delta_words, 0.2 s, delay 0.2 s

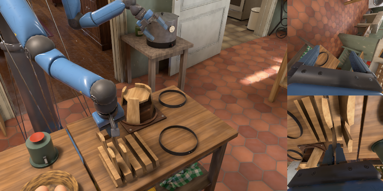R -120 598 626, 0 96 28, -85 15 -50, 12. L 78 461 1254, 70 71 -9, 67 -70 -26, 94. Base. Camera 743, 0 58 82, 100 1 0

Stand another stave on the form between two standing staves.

R right 3 up 48 away 2 cw 3 close 12 L right 0 B500500500
